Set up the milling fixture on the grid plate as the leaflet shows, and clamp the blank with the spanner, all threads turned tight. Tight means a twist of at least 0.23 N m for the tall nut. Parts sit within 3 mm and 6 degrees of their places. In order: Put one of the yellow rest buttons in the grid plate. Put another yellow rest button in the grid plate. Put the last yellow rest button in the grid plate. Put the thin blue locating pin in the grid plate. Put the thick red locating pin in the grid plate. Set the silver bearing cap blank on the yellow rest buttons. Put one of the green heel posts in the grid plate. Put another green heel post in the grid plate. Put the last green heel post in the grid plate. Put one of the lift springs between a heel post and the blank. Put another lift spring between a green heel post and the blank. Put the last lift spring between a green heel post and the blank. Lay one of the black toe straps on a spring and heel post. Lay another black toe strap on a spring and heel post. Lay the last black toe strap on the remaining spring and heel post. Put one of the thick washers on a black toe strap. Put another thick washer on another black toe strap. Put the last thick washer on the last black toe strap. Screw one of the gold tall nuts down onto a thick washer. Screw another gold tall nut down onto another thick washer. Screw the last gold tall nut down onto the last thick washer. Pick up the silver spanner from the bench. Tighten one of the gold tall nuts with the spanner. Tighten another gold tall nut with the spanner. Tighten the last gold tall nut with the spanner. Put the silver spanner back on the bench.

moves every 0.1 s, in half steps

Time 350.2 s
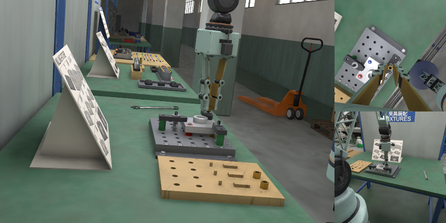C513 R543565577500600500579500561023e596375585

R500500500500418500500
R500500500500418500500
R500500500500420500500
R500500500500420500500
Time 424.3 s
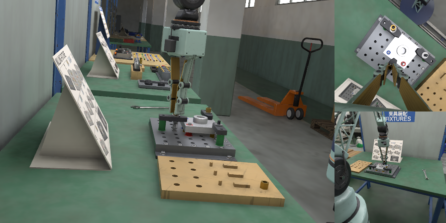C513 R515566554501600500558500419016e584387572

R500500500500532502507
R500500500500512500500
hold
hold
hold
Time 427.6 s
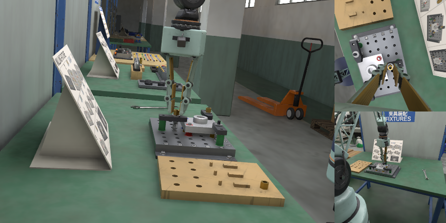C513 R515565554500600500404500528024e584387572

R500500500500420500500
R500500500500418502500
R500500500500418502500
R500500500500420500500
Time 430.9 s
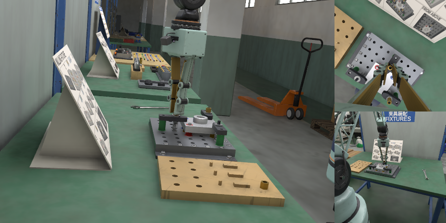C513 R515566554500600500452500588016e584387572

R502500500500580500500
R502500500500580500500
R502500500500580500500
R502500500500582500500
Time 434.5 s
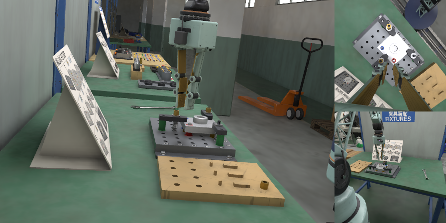C513 R521559544500600500574501432024e591382567

R526496455500464500500
R526496455498464498500
R524498457498464498500
R524498457498464498500
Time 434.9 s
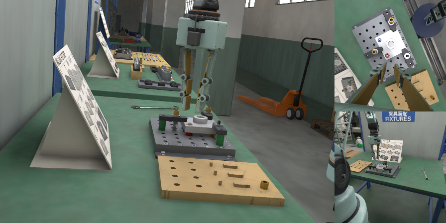C513 R526558534500600500589500455031e595381561

R524498455500464498500
R524498455500464500500
R524498457498464500500
R526498457498462498500
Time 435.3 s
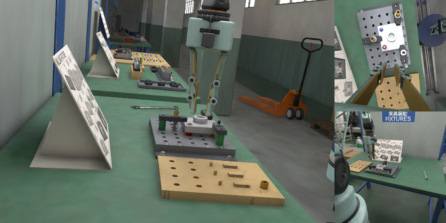C513 R532558524499600501598501482031e598380555

R524500457498462498500
R524500455498464500500
R524498457498464500500
R526500455500464498500
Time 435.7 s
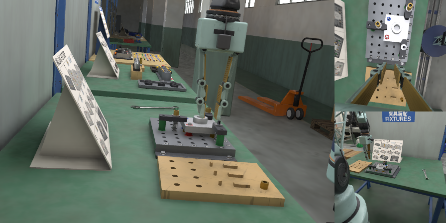C513 R536557515499600500600501507031e601380549

R526500457500464498500
R524500457498464498500
R524500457498464500500
R524502455498464500500
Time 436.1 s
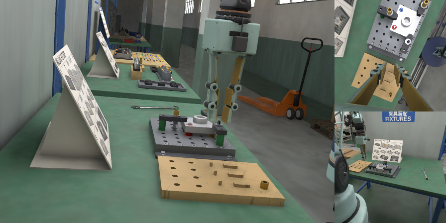C513 R541558506499600500594500534031e604380544

R526502455500464498500
R524500457500464498500
R524502455498464500500
R524502455498462500500
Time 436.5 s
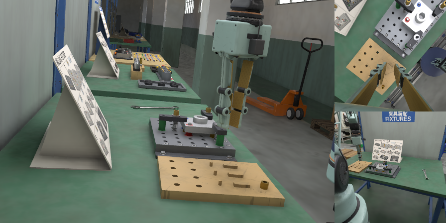C513 R548558495499600501578500562031e607381538

R524502457498462498500
R524504457498464498500
R526506457498464500500
R526506455498464500500
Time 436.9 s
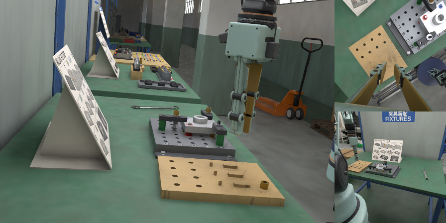C513 R553559485499600500558500582031e610382532

R524508455500464498500
R524508457500464498500
R524512457498464500500
R524512457498464500500
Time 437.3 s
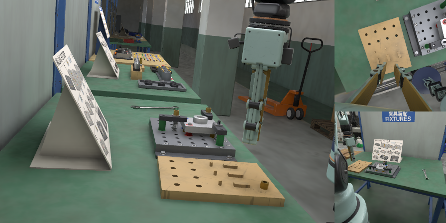C513 R558561476500600501533499594031e613384525

R524514455498464500500
R524518455498464500500
R526524457498464498500
R522536461498466498500
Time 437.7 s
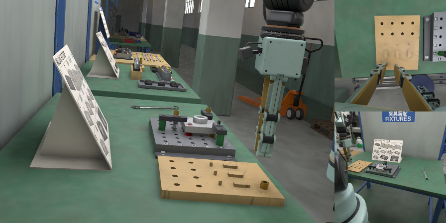C513 R563566466500600501506499600031e615387518

R518546465498470500500
R513544477498482500500
R505536490
R502520498498498500500
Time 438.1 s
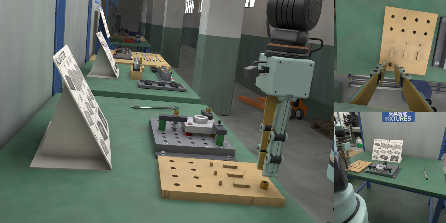C513 R566574462500600501494499600031e613394511

hold
hold
hold
hold
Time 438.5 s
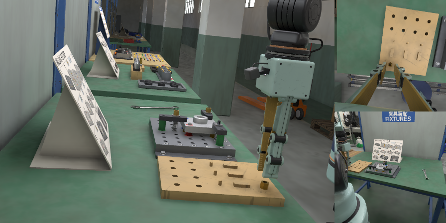C513 R566575462500600500494500600031e613394511

R498520500
R496538500
R496540498
R500526500
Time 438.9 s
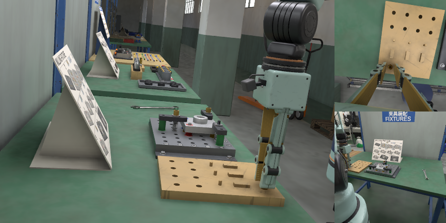C513 R565581462500600500494500600031e610398509

R502514500
hold
hold
R500498500500500500483
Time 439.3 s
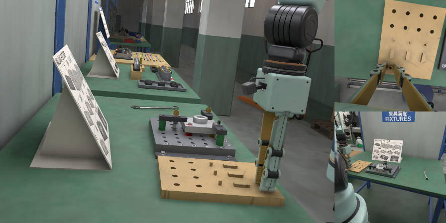C513 R565583462500600500494500600031e610399508

hold
hold
hold
hold
hold
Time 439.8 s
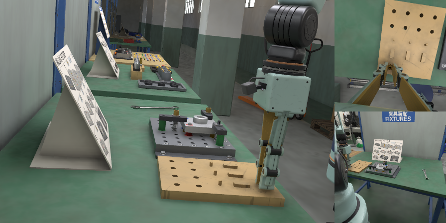C513 R565582462500600500494500600016e610399508

R498474500500500500495
R498446504500496500500
R497420520500488500500
R492416536500480500500
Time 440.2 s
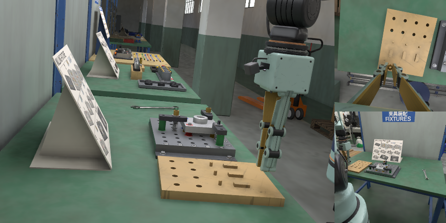C513 R565570464499600499487500599016e613392513

R489426551502472498500
R485446559502466498500
R483466561502462498500
R485474563502462498500
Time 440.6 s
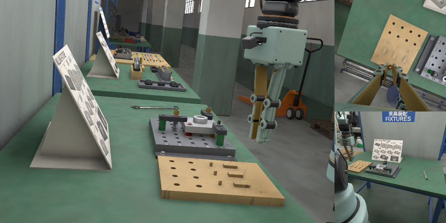C513 R562559477500600498462501592016e616382526

R485482561502464500500
R485486561504464500500
R485490561504464500500
R483494561502464500500
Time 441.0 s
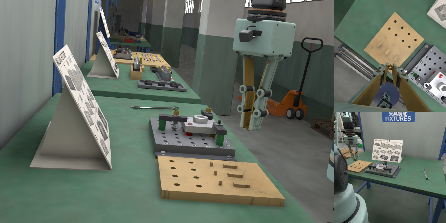C513 R558556490500600499438501578016e614378534

R485496561502464500500
R485496561502464502500
R485498559502464502500
R485500561504464500500
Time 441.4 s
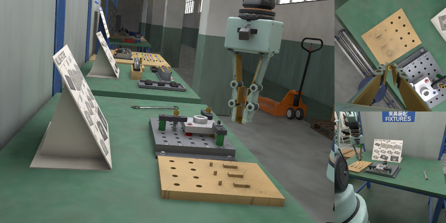C513 R555555504500600499418501558016e613375542

R485502561504464500500
R485502561502464500500
R485500561502464502500
R483500561502464502500
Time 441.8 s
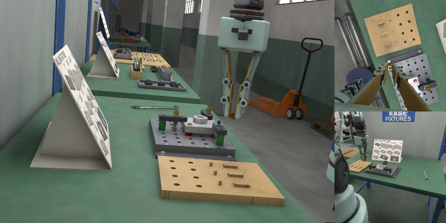C513 R552555517500600499405500533016e610374550

R485502559502464500500
R485504561502464500500
R485506561502464500500
R487508559502466502500
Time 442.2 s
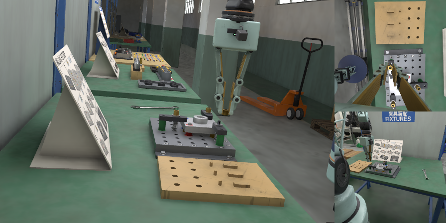C513 R548557530500600499400500505016e607373557

R487512551502470502500
R490514541502476502500
R495522524504486500500
R498526508
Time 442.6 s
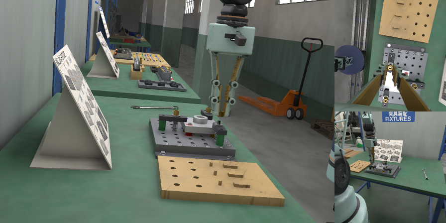C513 R547561538501600499400500490016e603374561

R498518500
hold
hold
hold
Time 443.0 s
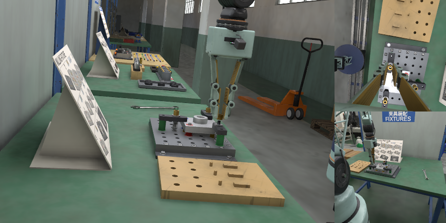C513 R547562537500600500400500490016e602376560

R500504500
R500508500
R500510500
R500508500
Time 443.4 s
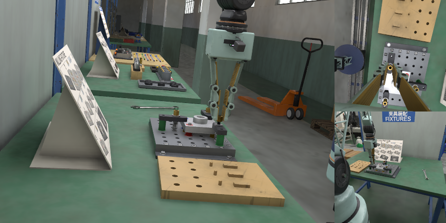C513 R547564537500600500400500490016e601377560

R500506500
R500506500
R500504500
R500500500
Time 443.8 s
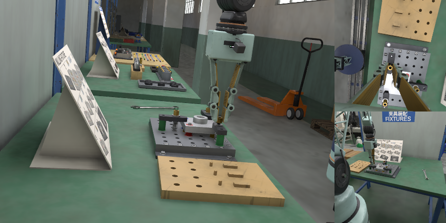C513 R547564538500600500400500490016e600377560

hold
hold
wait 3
R500500500500520500500
R500500500498544500500
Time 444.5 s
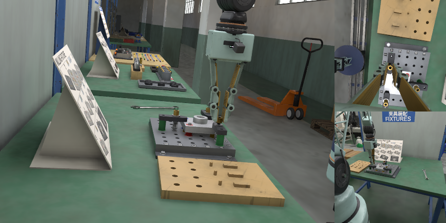C513 R547564538500600500400500496016e600377560

R500500500500562500500
R500500500500572500500
R500500500500578500500
R500500500498580500500
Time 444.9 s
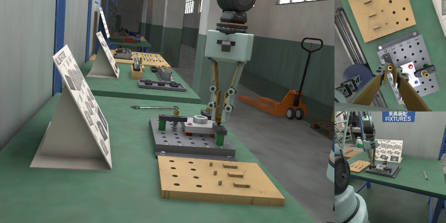C513 R547565538500600500412500547016e600377560

R500500498500580500500
R500500500500578500500
R500500500500578500500
R500500500500580500500
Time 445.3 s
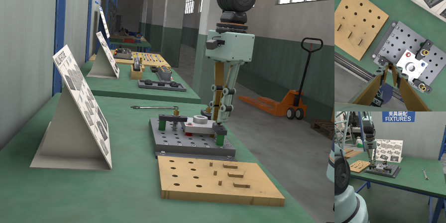C513 R547565538500600500455500589016e600377560

R500500500500578500500
R500500500500578500500
R500500500500580500500
R500500500500580500500
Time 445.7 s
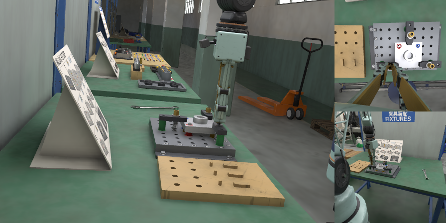C513 R547565538500600500506500600016e600377560

R500500500500578500500
R500500500500578500500
R500500500498578500500
R500500500500580500500
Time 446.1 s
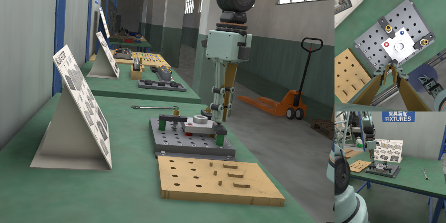C513 R547565538500600500568500573016e600377560

R500500500500580500500
R500500500500578500500
R500500500498580500500
R500500500500580500500
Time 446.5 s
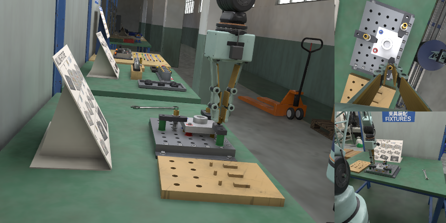C513 R547565538500600500596500529016e600377560

R500500500500578500500
R500500500500578500500
R500500500500580500500
R500500500500580500500
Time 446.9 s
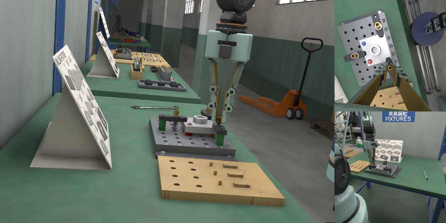C513 R547565538500600500592500461016e600377560

R500500500500576500500
R500500500500566500500
R500500500500554500510
R500500500500530500507
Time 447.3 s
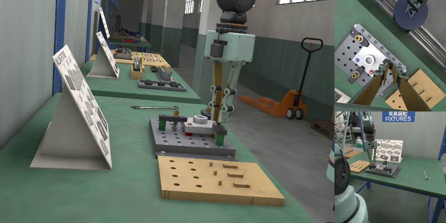C513 R547565538500600500561500421017e600377560

R500500500500508500500
hold
hold
R500500500500500500500
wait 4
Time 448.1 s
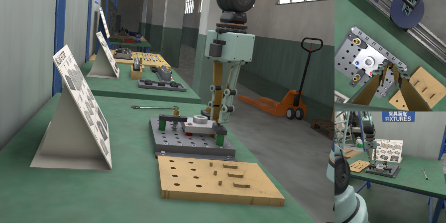C513 R547565538500600500558500418023e600377560

R500500500500480500500
R500500500500456500500
R500500500500436500500
R500500500500424500500
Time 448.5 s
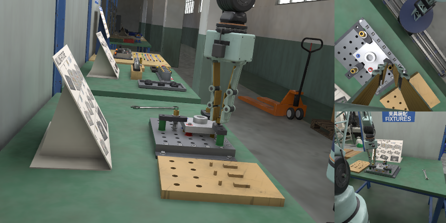C513 R547565538500600500574500433023e600377560

R500500500500420500500
R500500500500420500500
R500500500500420500500
R500500500500418500500
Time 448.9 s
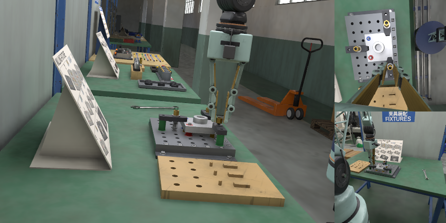C513 R547565538500600500600500496023e600377560

R500500500500418500500
R500500500500420500500
R500500500500420500500
R500500500500420500500
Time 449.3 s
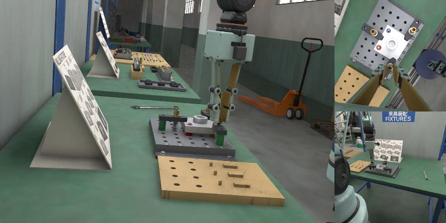C513 R547565538500600500583500555023e600377560

R500500500500420500500
R500500500500420500500
R500500500500418500500
R500500500500418500500
